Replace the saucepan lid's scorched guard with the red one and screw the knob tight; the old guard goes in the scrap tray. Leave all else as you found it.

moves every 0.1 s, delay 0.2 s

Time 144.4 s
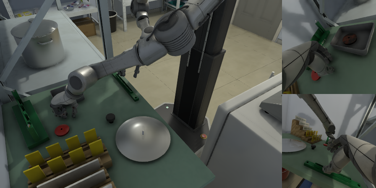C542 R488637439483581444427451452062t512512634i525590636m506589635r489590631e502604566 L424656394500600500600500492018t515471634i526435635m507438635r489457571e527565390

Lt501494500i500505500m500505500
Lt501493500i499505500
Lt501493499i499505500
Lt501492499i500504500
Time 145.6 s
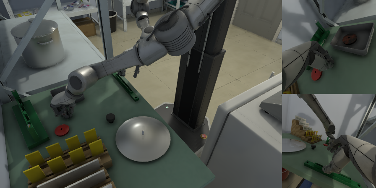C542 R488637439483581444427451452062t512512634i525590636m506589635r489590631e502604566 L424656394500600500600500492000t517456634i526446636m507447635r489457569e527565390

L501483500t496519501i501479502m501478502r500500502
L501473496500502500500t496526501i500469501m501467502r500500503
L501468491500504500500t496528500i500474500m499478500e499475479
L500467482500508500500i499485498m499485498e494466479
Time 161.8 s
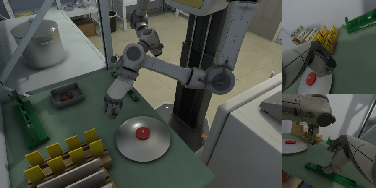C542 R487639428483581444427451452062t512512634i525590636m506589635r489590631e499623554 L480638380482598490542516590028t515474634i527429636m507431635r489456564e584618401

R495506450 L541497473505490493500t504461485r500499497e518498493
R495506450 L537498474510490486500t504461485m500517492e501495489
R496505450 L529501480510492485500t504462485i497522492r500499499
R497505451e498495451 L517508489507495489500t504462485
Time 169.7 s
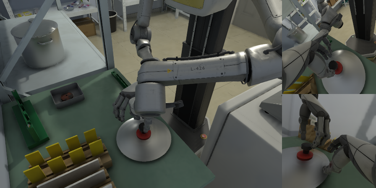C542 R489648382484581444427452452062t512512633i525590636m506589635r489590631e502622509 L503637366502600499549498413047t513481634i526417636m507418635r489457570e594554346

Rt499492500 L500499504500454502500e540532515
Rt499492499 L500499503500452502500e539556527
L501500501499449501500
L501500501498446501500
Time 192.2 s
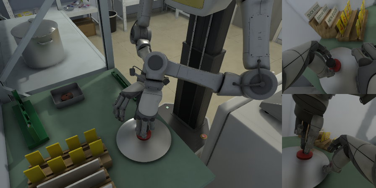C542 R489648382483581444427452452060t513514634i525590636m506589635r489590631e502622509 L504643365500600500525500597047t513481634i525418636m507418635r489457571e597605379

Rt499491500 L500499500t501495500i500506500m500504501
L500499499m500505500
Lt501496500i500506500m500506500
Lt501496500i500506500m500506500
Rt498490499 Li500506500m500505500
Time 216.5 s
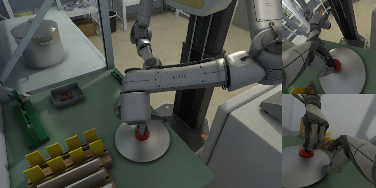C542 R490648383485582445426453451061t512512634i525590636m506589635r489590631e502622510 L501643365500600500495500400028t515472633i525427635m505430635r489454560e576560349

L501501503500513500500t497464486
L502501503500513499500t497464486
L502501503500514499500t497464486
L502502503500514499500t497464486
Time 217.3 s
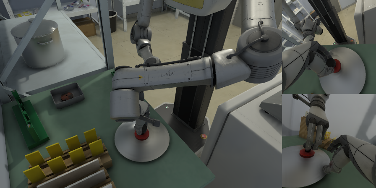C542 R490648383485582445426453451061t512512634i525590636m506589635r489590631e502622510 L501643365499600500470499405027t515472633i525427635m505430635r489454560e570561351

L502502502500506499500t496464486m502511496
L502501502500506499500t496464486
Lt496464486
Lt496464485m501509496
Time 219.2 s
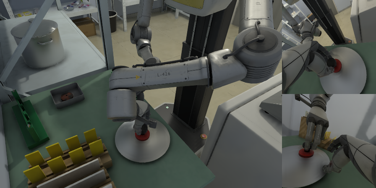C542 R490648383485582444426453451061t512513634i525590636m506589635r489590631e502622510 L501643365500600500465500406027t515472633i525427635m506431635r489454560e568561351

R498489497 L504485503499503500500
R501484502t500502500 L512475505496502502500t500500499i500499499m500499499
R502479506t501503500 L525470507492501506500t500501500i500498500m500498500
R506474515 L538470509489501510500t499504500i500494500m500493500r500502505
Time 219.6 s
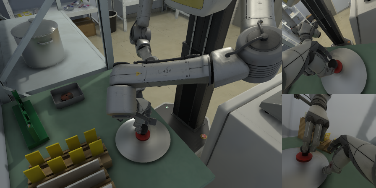C542 R488644381484582444427452451065t512509634i525590636m506589635r489590631e502622508 L503638365499600498463497407030t515474633i525425635m506430635r489454560e572557349

R511472526t500502500e501505517 L545472510488500511500t499506501i500492501m500490501r500503507
R514471535e502506523 L546474510487500511500t499508500i500490500m501488500r500502507
R515472540e504506526 L543475510487500511500t498510500i500489500m501488500r500500505
R514473540e506505525 L535479510490500510500t498510500i500489500m500489500r500500504
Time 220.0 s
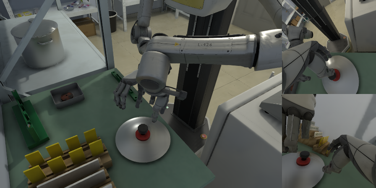C542 R492633390484581444427452451062t512512634i525590636m506589635r489590631e503624516 L520626368483596480465475410046t514480634i526416636m506419635r489457567e598545344

R514474538e507504523 L526485508493500507500t499509500i500492500m500491500
R512479531e507503517 L516492505496500504500
R509485522 Li500500499
R504491513 Li500501500
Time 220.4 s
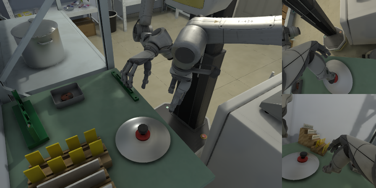C542 R499622406484581444427452452062t512512634i525590636m506589635r489590631e506626526 L531619370472591468469460414069t512491634i526405636m507407635r489457571e614537346

R501496506
L500499501
hold
hold
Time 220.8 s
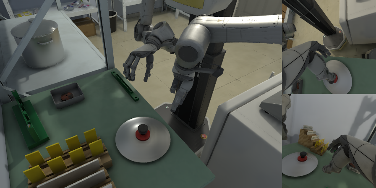C542 R500620409484581444427452452062t512512634i525590636m506589635r489590631e507626528 L531619370472591468469460414070t512492633i526406636m507406635r489457571e614537346

hold
hold
hold
hold
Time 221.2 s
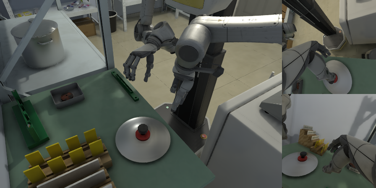C542 R500620409484581444427452452062t512512634i525590636m506589635r489590631e507626528 L531619370472591468469460414069t512492633i526406636m507406635r489457571e614537346

hold
hold
hold
hold
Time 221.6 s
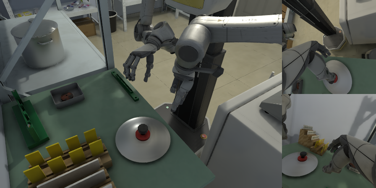C542 R500620409484581444427452452062t512512634i525590636m506589635r489590631e507626528 L531619370472591469469460414069t512492633i526406636m507406635r489457571e614537346

hold
hold
hold
hold
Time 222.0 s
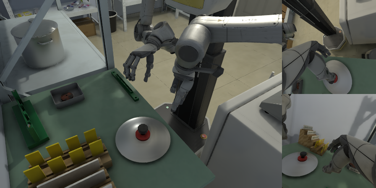C542 R500620409484581444427452452062t512512634i525590636m506589635r489590631e507626528 L531619370472591469469460414069t512492633i526406636m507406635r489457571e614537346

done
